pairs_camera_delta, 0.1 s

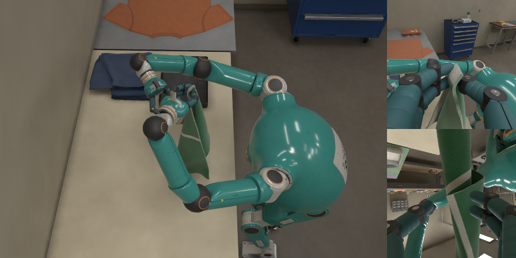R -87 -64 1648, 54 84 -10, 81 -48 33, 50, tips 0 -34 146, 12 33 147, -12 33 146. L -13 -128 1417, 42 -54 73, 90 35 -26, 0, tips 0 8 146, 12 -5 147, -12 -5 148. Base. Camera 1651, 0 -58 -81

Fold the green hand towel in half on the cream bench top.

R: position x=+6 y=+14 z=-11 rotation rx=-0.9 ry=-1.7 rz=-3.2 thumb thumb_x=+0 thumb_y=+0 thumb_z=+0 index index_x=+0 index_y=+0 index_z=+0 middle middle_x=+0 middle_y=+0 middle_z=+0 | L: position x=+0 y=+0 z=+0 thumb thumb_x=+0 thumb_y=-16 thumb_z=-7 index index_x=+0 index_y=+10 index_z=-4 middle middle_x=+0 middle_y=+13 middle_z=-6 | base forward=+0 left=+0 turn_left=+0.0
